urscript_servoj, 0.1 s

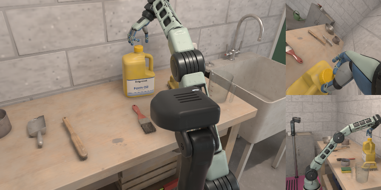R joints 5 32 -12 39 47 113 -87, 901 -79 1180, 0 1 -100, 2 100 1, 48, tips 13 -1 104, 18 79 105, 4 40 94, -10 80 102, -23 81 89. Camera -75 411 1560, 75 -39 -54, -46 -89 1
servoj([0.0917, 0.5655, -0.2129, 0.6755, 0.8228, 1.9638, -1.5227])
rq_move(102)
set_thumb([0.013, -0.001, 0.104])
set_index([0.018, 0.079, 0.105])
set_middle([0.004, 0.040, 0.094])
set_ring([-0.010, 0.080, 0.102])
set_little([-0.023, 0.081, 0.089])

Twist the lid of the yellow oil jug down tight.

rq_move(115)
set_index([0.018, 0.080, 0.105])
set_middle([0.004, 0.031, 0.087])
